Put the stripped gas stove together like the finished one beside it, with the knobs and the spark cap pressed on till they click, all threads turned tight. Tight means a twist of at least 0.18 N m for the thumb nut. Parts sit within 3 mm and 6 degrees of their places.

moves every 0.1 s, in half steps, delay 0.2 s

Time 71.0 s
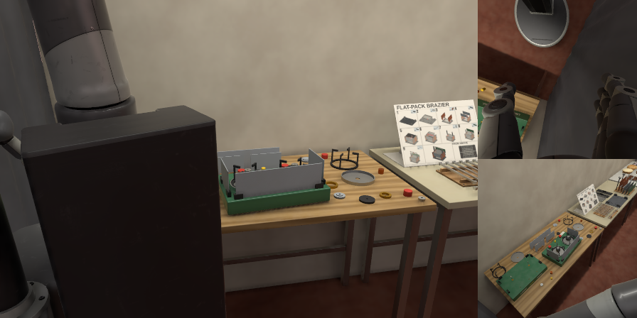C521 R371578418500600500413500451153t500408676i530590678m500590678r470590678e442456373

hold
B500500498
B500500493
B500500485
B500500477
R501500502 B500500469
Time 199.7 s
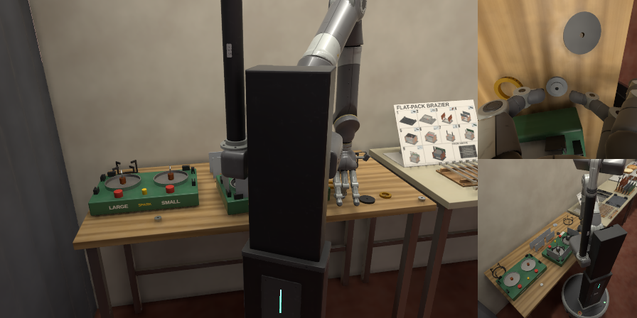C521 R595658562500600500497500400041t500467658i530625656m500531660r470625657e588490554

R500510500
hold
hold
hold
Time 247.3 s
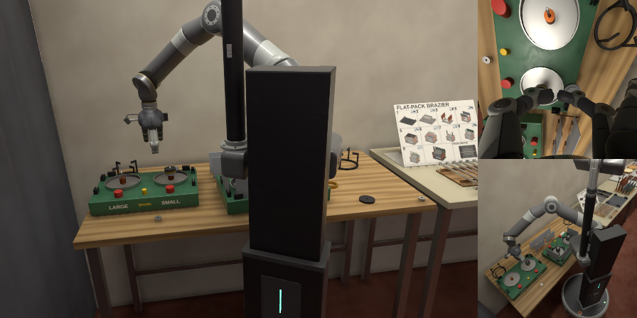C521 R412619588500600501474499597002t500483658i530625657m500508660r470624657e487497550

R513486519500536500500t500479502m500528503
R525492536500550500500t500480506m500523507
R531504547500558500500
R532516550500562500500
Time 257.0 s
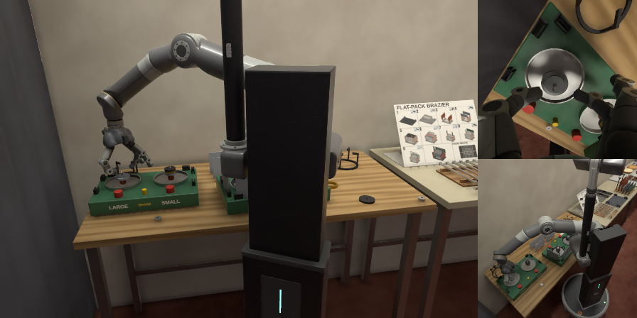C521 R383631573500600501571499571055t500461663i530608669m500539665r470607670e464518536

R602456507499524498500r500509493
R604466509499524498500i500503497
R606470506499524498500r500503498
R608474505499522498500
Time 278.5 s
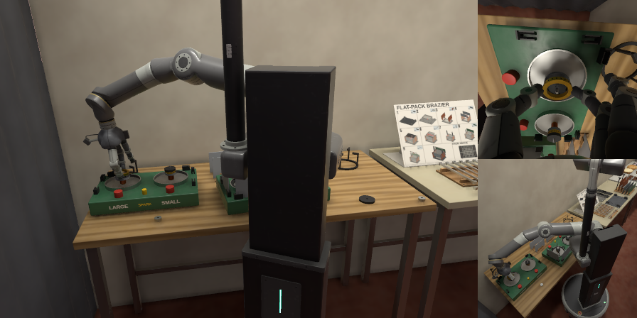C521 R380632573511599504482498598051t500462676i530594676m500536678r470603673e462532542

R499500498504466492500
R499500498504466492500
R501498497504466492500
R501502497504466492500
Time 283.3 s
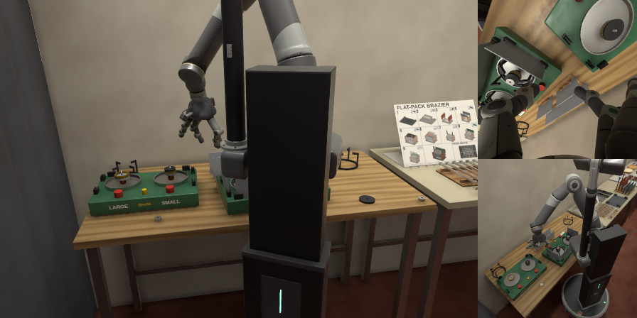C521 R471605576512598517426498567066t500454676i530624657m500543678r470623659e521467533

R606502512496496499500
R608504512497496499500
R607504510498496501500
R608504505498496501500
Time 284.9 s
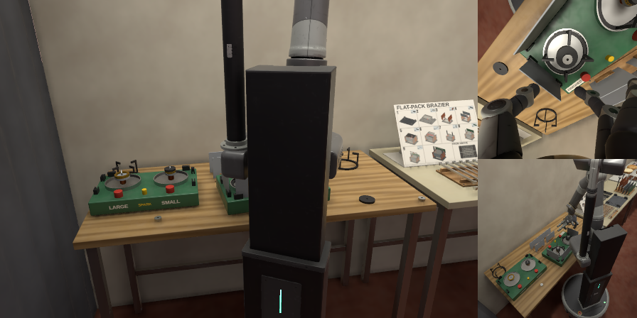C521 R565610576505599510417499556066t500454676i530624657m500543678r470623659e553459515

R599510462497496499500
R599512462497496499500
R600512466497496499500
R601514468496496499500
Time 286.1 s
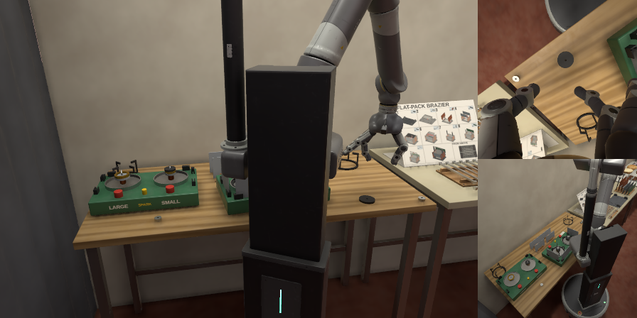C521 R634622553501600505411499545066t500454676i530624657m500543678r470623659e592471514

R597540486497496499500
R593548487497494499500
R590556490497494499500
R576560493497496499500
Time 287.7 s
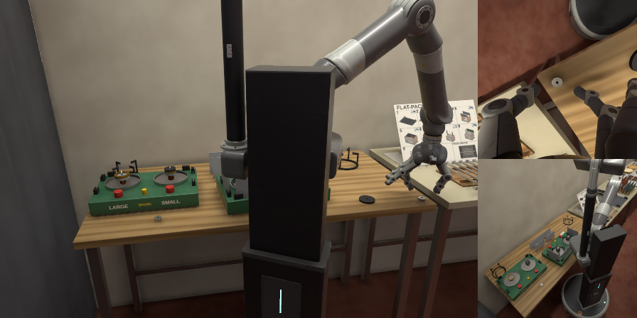C521 R669649548500600500408500538060t500457676i530624657m500540678r470622659e621499517

R500516500t500516496i500495504m500477493r500499500
R500516500t500504499i500500501m500494499r500503497
R500514500t500515496i500496504m500479494r500501499
R500514500t500497502i500503498m500509504r500505496
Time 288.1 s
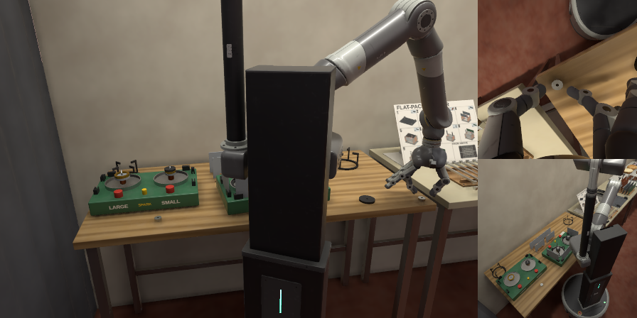C521 R669652548500600500408500538030t500469675i530622659m500523675r470619662e623501518

R500514500r500505496
R500516500
R498516501m500506501r500504497
R498514501
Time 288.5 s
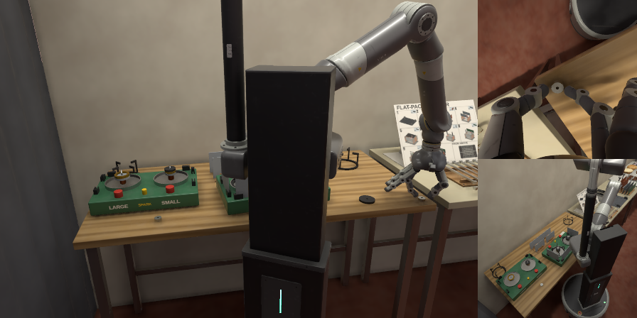C521 R670656548500600500408500538032t500471675i530624658m500526678r470622659e624504518

hold
hold
hold
Rt500505500m500496500
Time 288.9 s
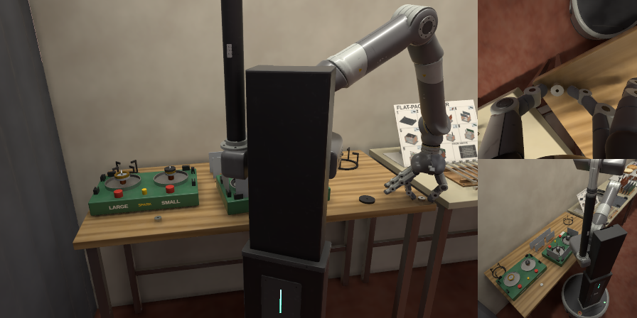C521 R669658548500600500408500538037t500469676i530624658m500529678r470624658e625505519

R500500500m500495500
Rt500505500m500495500
Rt500505500m500495500
Rt500505500m500495500
Rt500505500m500495500
Rt500501500m500499500
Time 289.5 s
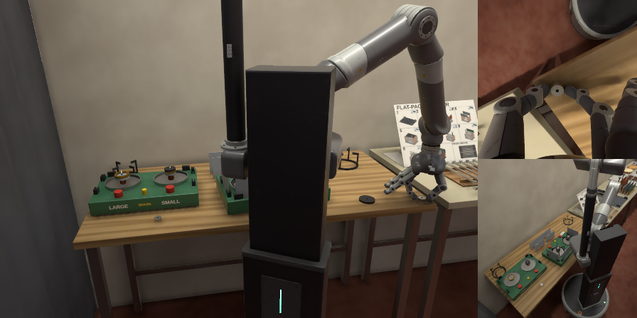C521 R669658548500600500408500538027t500474676i530624658m500524678r470624658e625505519

Rt500504498i500499500m500493497r500500499
Rt500508497i500496503m500487495r500496503
Rt500512496i500492506m500482493r500492506
Rt500511496i500493506r500492506
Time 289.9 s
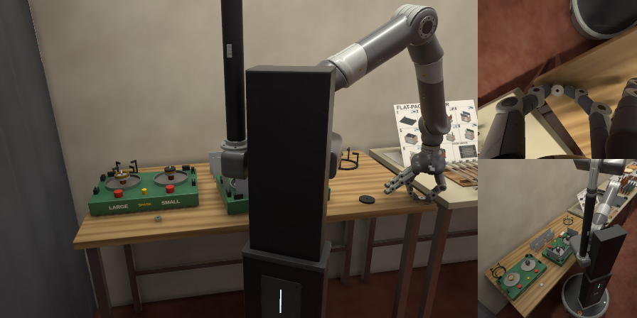C521 R669658548500600500408500538023t500476676i530624658m500522678r470623658e625505519

R500492500t500512496i500495504r500495504
R500482500i500497502r500498501
R500470500t500511496i500497502r500499500
R498456501500498500500i500497502m500483494
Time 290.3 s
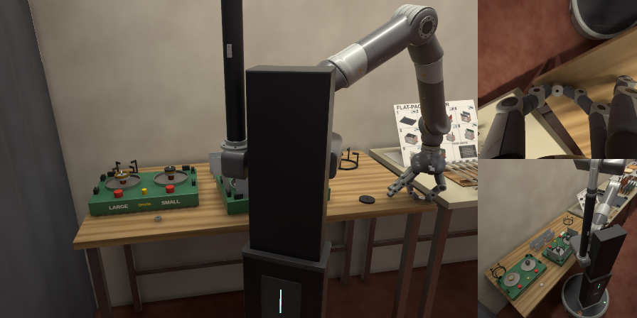C521 R669657548500600500408500538020t500477676i530612668m500520677r470609670e624504518

R486432503500488500500i500497502r500495503
R470414504500476500500i500497502r500493504
R447412505500472500500
R429422509499472503500
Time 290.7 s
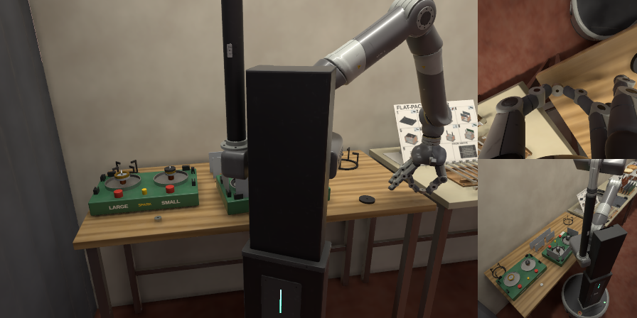C521 R668647549500600500406500534020t500478675i530608670m500520678r470607670e620497516

R416434514499470503500r500496502
R408444517500470500500
R403452519500472500500
R400456522499472503500r500497501
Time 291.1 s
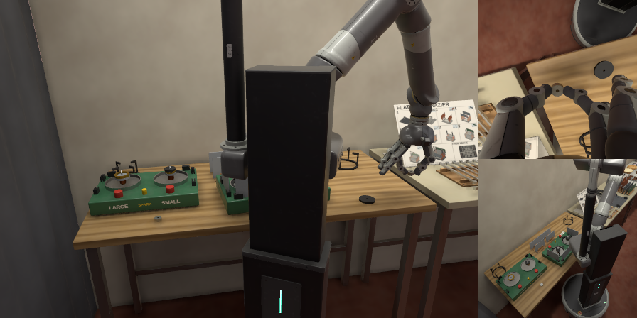C521 R654630551500600500401500513020t500478675i530607671m500520678r470601674e608482512

R399462526499470503500
R400468528499470503500
R398470531499472503500r500498501
R399474532501472502500
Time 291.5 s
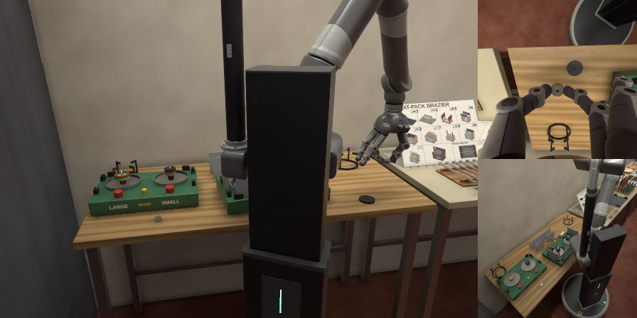C521 R632620556501600500400501490020t500478675i530607671m500520678r470597675e593471511

R399478532501472502500
R398480535501472502500
R398480535501472502500
R398482535499470503500
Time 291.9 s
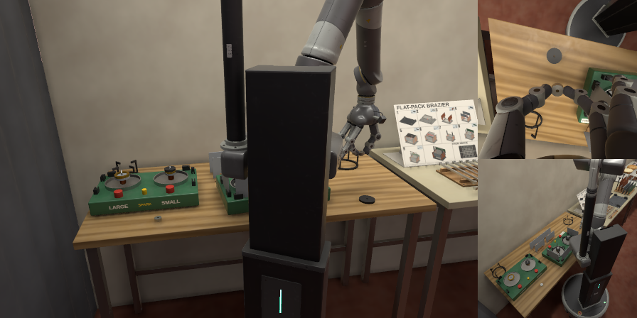C521 R607614564501600500406501466020t500478675i530607671m500520678r470595676e578464512

R397486533499470503500
R397488531501472502500
R395490527501472502500
R395490526501472502500
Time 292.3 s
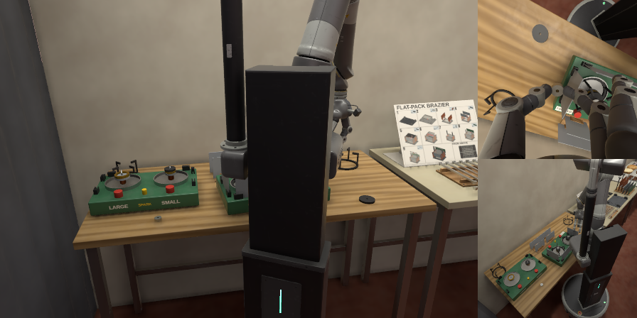C521 R587610570500600500415500448020t500478675i530607671m500520678r470595676e571462514

R394490524501472502500
R393492520501470502500
R391492516501470502500
R393492514501472502500
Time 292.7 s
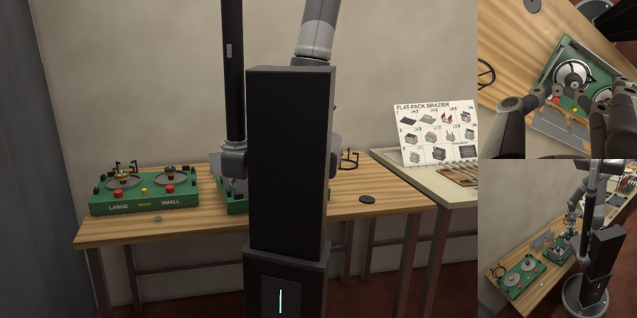C521 R563608576501600500428500431020t500478675i530607671m500520678r470595676e563460516

R393494509501472502500
R390494506499470503500
R391494503499470503500
R391496502501472502500
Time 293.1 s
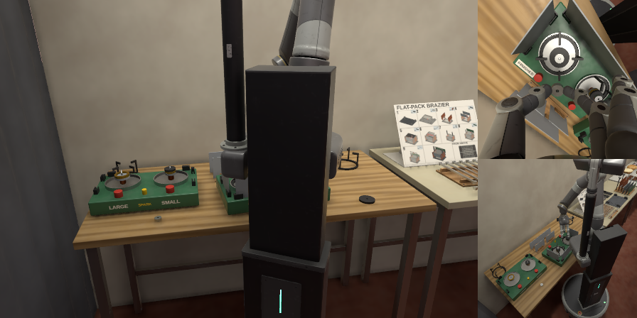C521 R539606579501600500445501416020t500478675i530607671m500520678r470595676e558460520

R391496497501472502500
R392496495501472502500
R392498493501472502500
R392498493500470500500
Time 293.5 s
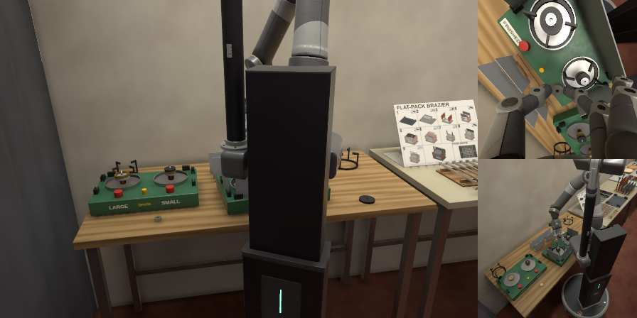C521 R515605579500600500465500406020t500478675i530607671m500520678r470595676e554462527

R391498491500470500500
R389500491499472503500
R390502493499472503500
R392502495501470502500
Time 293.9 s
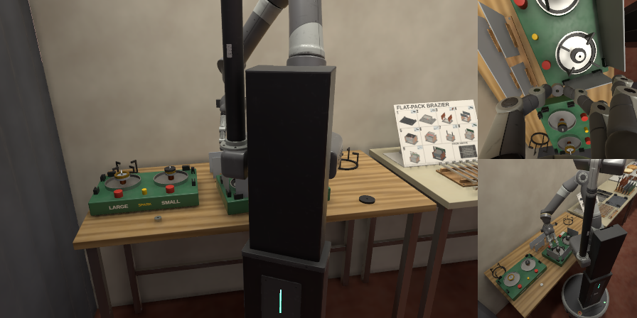C521 R491605578501600500487500401020t500478675i530607671m500520678r470595676e548466537

R391502495501470502500
R391504497501472502500
R392506501501472502500
R391510503501472502500
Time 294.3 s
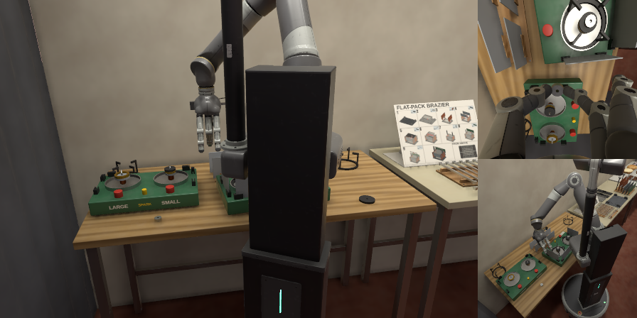C521 R466605577500600500509500400020t500478675i530607671m500520678r470595676e537473549

R392514505500472500500
R396520506501470502500
R412538509501470502500
R435556507503474501500
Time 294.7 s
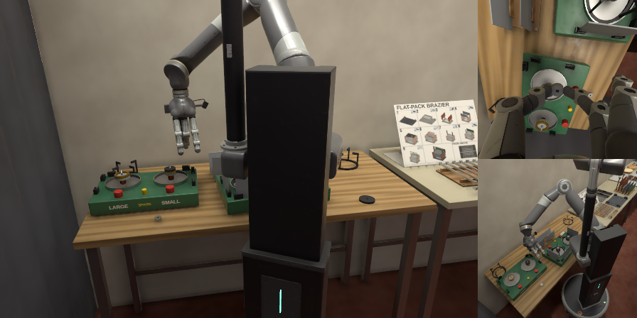C521 R442607578501600499531499405020t500478675i530607671m500520678r470595676e522484559

R465560503503484501500
R490554501
R503538501
R504526501
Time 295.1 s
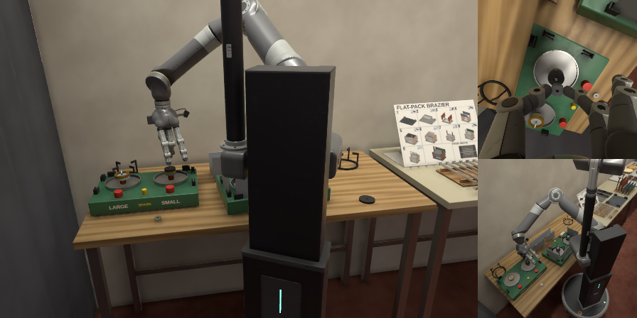C521 R427618579501600500548499412020t500478675i530607671m500520678r470595676e509497565

R502512499
hold
hold
hold
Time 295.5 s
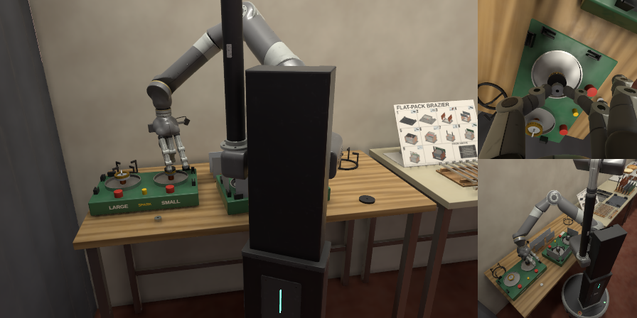C521 R427625579500600500548500412020t500478675i530607671m500520678r470595676e507500566

R501502502
R501506502
R501508502
R500508500
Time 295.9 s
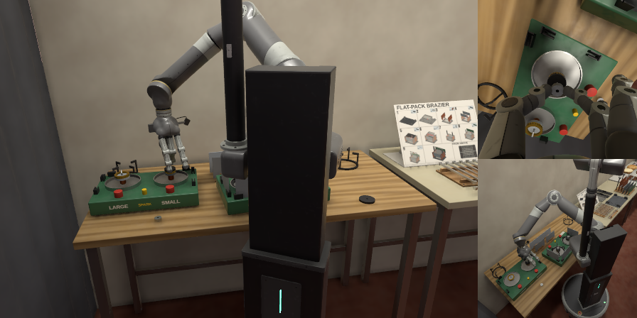C521 R427625579500600500548500412020t500478675i530607671m500520678r470595676e508500567

R500508500
R500508500
R500508500
R502508499
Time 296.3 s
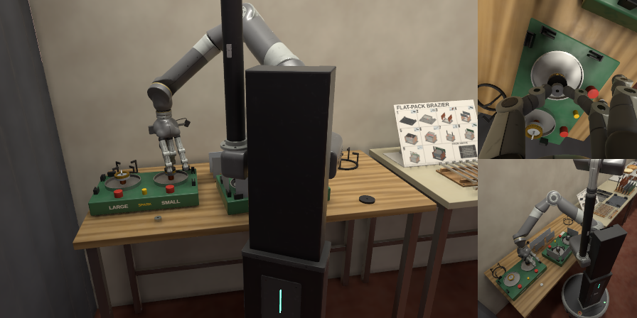C521 R427627579500600500548500412020t500478675i530607671m500520678r470595676e507501567

hold
hold
hold
R500500500500544500500e481482477
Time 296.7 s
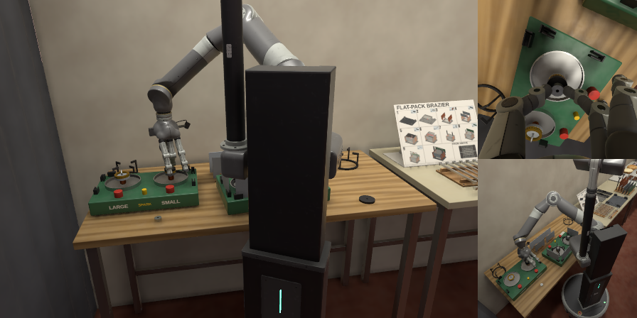C521 R427628579500600500548500412020t500478675i530607671m500520678r470595676e507502567

R500500500500588500500
R502500499500602500500
R503500501500602500500
R502500499500602500500
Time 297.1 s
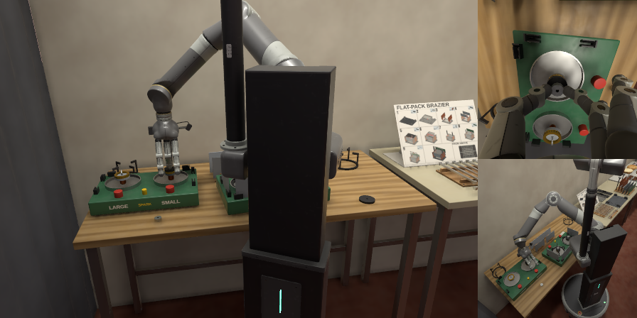C521 R427628579500600500508500400020t500478675i530607671m500520678r470595676e504499564

R500500500500604500500
R502500499500608500500
R502500499500608500500
R500500500500606500500
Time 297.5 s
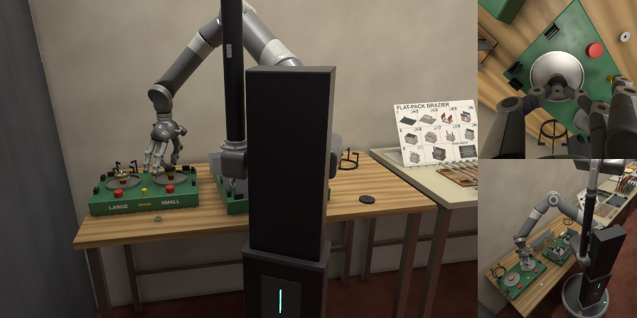C521 R427628579500600500426500432020t500478675i530607671m500520678r470595676e499495558

R500500500500606500500
R502500499500606500500
R500502500499606498500
R500500500499608498500
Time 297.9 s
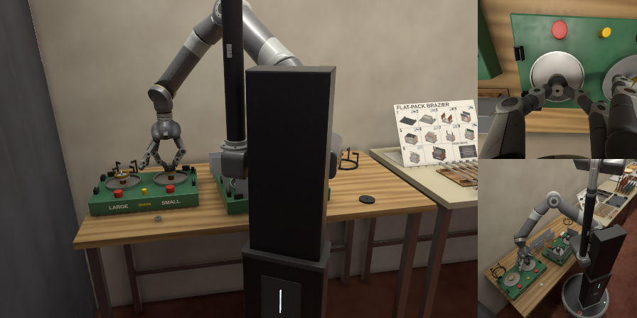C521 R427628579499600500400499497020t500478675i530607671m500520678r470595676e496493553

R500500500500606500500
R500502500500606500500
R500500500500606500500
R500500500502606499500e472496461
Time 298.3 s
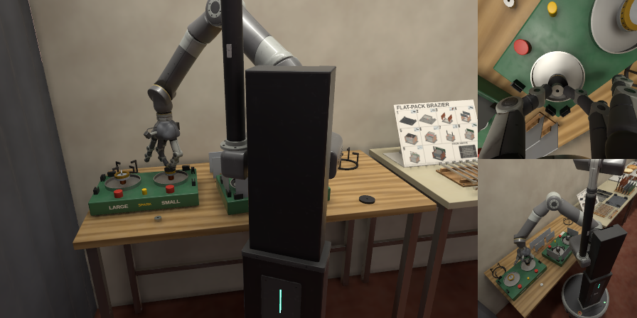C521 R427629579500600500438500578019t500478675i530607671m500520678r470595676e490491545

R500502500502606499500
R500502500500608500500
R500502500500606500500
R500502500500606500500
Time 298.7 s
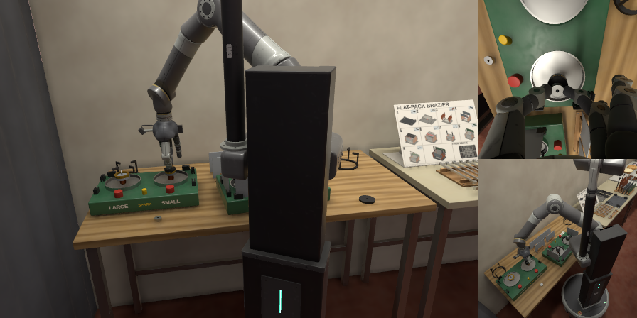C521 R427629579500600500515500599019t500478675i530607671m500520678r470595676e484490537

R500502500500606500500
R500502500500598500500
R500502500500590500500
R500502500500590500500
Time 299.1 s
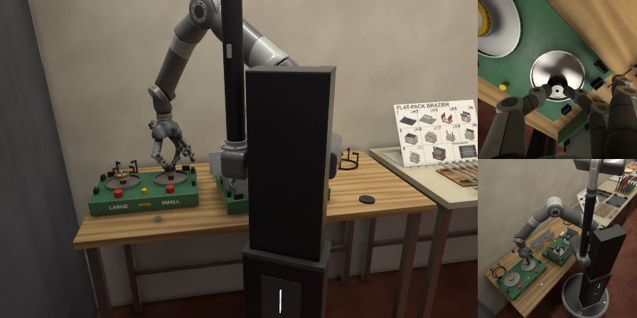C521 R427629579500600500576500565019t500478675i530607671m500520678r470595676e480491532

R500502500500596500500
R500502500500586500500
R500502500500546500500e490504491
R501502502500512500500
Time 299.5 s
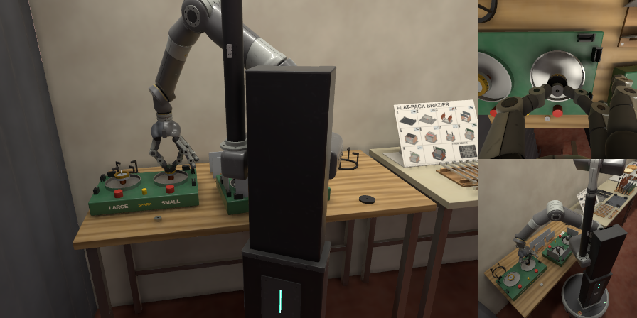C521 R427629579500600500600500493019t500478675i530607671m500520678r470595676e474492524

hold
hold
Rt500506498m500490497
Rt500501500m500498500
R500502500502496499500t500499500m500501500
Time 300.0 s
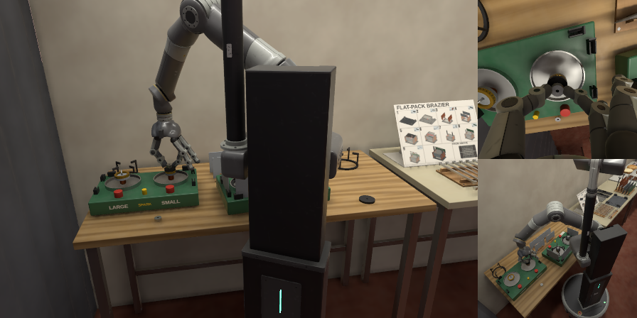C521 R427629579500600500599500487019t500478675i530607671m500520678r470595676e474492524

R500502500502488499500t500497500m500502500
R502502499499452498500t500496500m500503500
R503500501499412498500t500494500i500503498m500505500r500505497
R501498502500394500500i500510493m500505500r500517491
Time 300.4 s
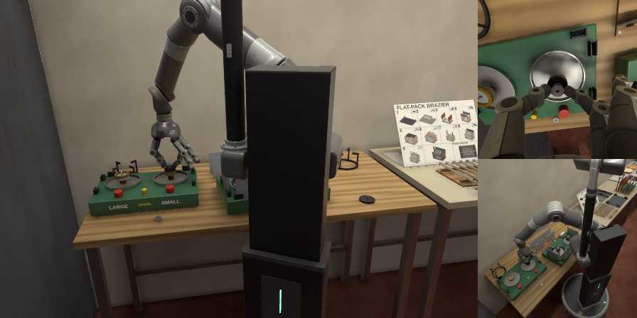C521 R427629579500600500600500504025t500475676i530607671m500523678r470595676e475492525

R500498500498392501500i500514490r500520488
R500500500498392501500i500512490r500516490
R500500500500392500500t500499500i500509492r500513490
R500500500500392500500i500508493r500511492
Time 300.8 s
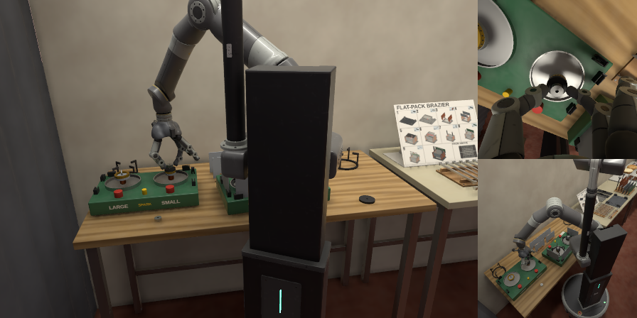C521 R427629580501600500565500576034t500471676i530617664m500528678r470613666e481491533

R499498498498392501500i500509492
R500500500498392501500i500505496r500505496
R500500500498392501500i500504496
R500500500500394500500i500502498
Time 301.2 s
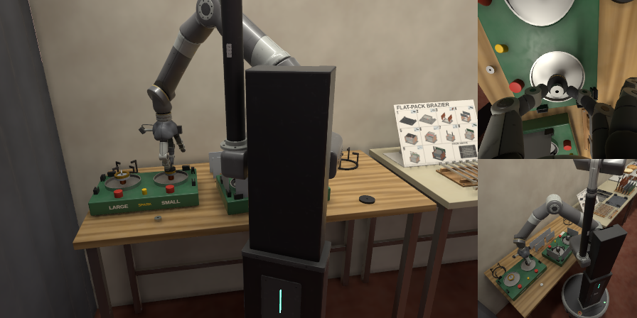C521 R427629580500600500487500599034t500470676i530623659m500528678r470624658e486491541

R500500500500394500500
R502500499500392500500
R500500500498392501500
R499500498498392501500
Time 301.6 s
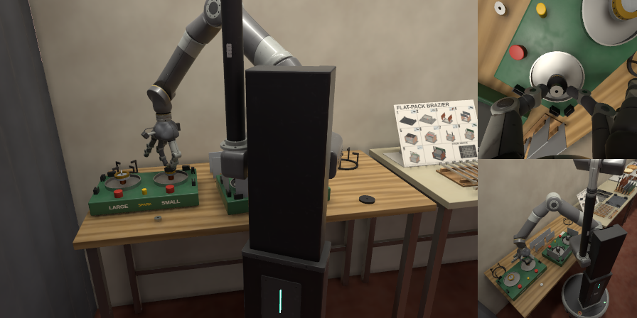C521 R427629579500600500425500566034t500470676i530625657m500528678r470625657e490491546

R500500500500392500500
R502500499500394500500
R502498499500392500500
R502500499500392500500
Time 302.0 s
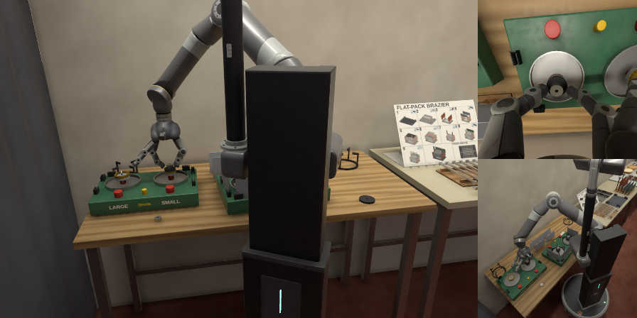C521 R427629579500600500401500488034t500470676i530625657m500528678r470625657e495493553

R499500498500394500500
R499500498500396500500
R500500500500396500500
R503500501500398500500
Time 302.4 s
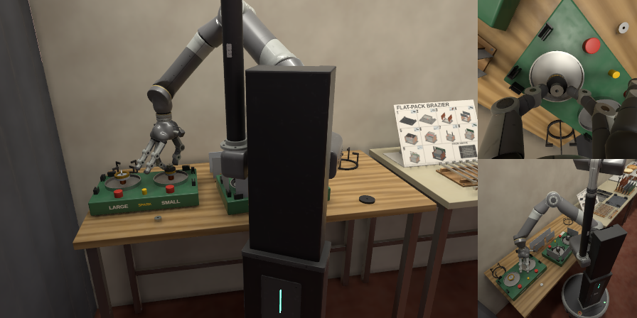C521 R427629579500600500442500419034t500470676i530625657m500528678r470625657e499496559

R502500499500398500500
R499500498498398501500
R500500500498398501500e530532538
R500500500500396500500e545552557
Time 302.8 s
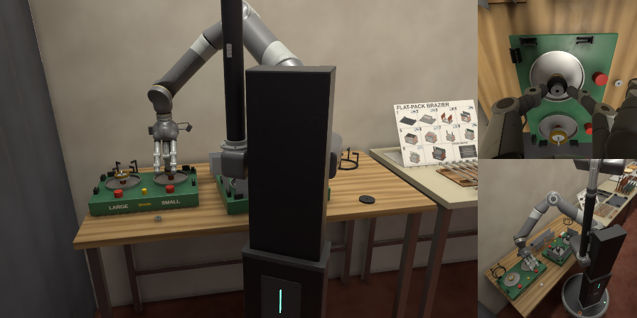C521 R427629579500600500517500401035t500470676i530625657m500528678r470625657e503499563

R503502501500398500500e549568563
R501500502500426500500e536552545
R500498500500468500500
hold
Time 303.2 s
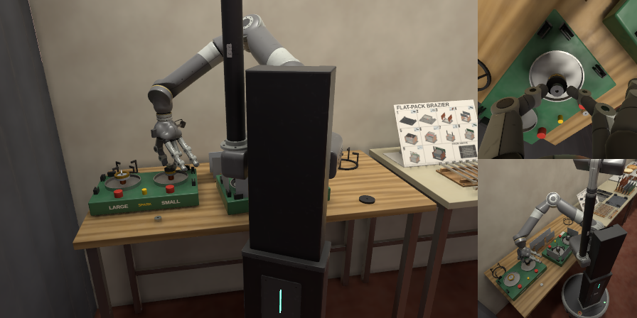C521 R427629580500600500583500444035t500470676i530625657m500528678r470625657e513512576

R499500498
Rm500499500
Rt500504500m500495500
R501502497
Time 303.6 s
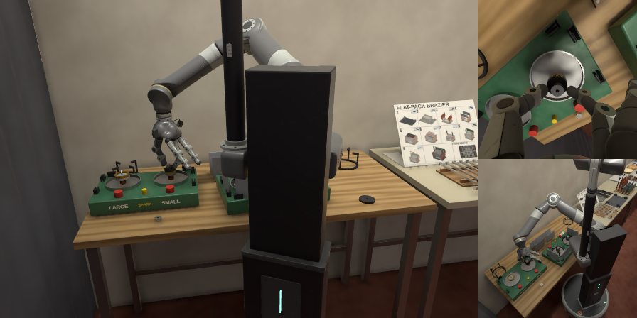C521 R427629579500600500585499447034t500470676i530625657m500528678r470625657e514512576

Rt500504500m500495500
R502500499t500504500m500495500
Rt500504500m500495500
Rt500504500m500495500
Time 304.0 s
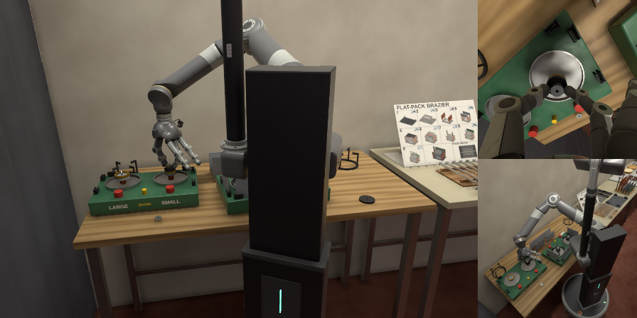C521 R427629579500600500585499447026t500474676i530625657m500523678r470625657e513512576

Rt500501500m500498499
Rt500504499i500496503m500492497r500498502
Rt500509497i500493506m500485494r500494505
Rt500511496i500493506m500482493r500491508
R500500500500526500500i500492506m500483493r500492507e491482486
R500500500500570500500t500511496i500492506m500483493r500492506e469452460
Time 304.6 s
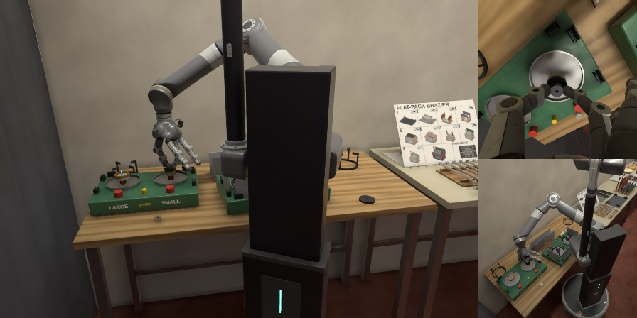C521 R427629579500600500584499446020t500476676i530620660m500519678r470621660e514512576

R499500498500596500500i500492506r500492506e453434438
R500498500502602499500i500492505m500483494r500494504e455444442
R500498500502604499500i500492505r500498501
R500500500500604500500t500511496i500492505
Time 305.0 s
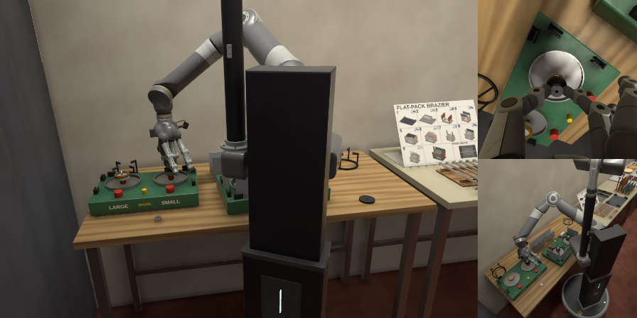C521 R427629579500600499553499415019t500477675i530613667m500519677r470611669e508503569

R500498500500604500500i500492505r500502499
R500500500500604500500i500492504
R500500500500602500500
R501498502500602500500
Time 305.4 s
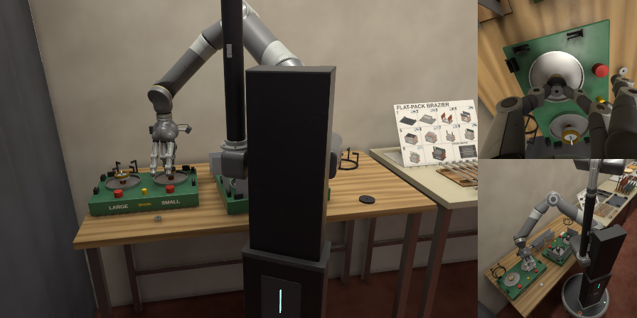C521 R427629579500600500467500406019t500477675i530602673m500519678r470604673e501497561

R501500502500604500500i500496501
R500500500500606500500
R500500500500608500500
R502500499500608500500
